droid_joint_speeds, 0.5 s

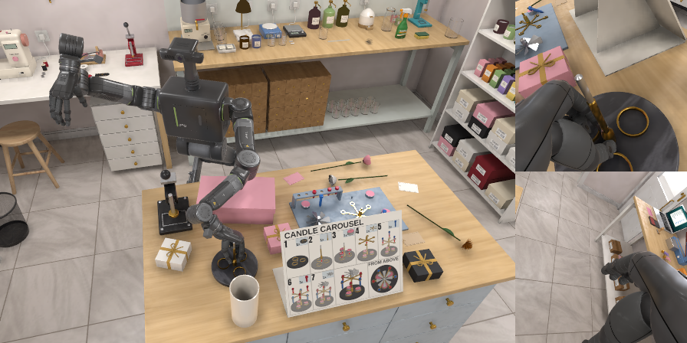R joints 132 38 -71 73 -95 109 -146, 481 -249 453, 0 0 -100, 100 0 0, 96, tips 15 -12 123, 21 106 124, 4 106 125, -13 107 122, -28 104 102. L joints 85 21 -77 45 36 -104 137, 664 355 38, 34 15 -93, 40 -92 0, 4, tips 16 -32 124, 16 -58 125, 6 -44 74, -10 -40 65, -21 -39 59. Torso joints 271. Base. Camera 1431 574 1186, -73 -14 -67, -21 98 2

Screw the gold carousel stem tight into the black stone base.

[0.00, 0.00, 0.00, -0.01, 0.00, 0.00, 0.00, 0.00, 0.000, 0.000, 0.000, 0.000, 0.000, 0.000, 0.000, 0.000, 0.000, 0.000, 0.000, 0.000, 0.000, 0.000, 0.000, -0.06, 0.52, -0.05, 0.80, 0.06, 0.47, -0.55, 1.00, 0.000, -0.002, -0.001, 0.000, 0.003, -0.002, 0.000, -0.001, -0.008, 0.000, 0.000, -0.008, 0.001, 0.000, -0.005, -0.001, 0.000, 0.000, 0.000]
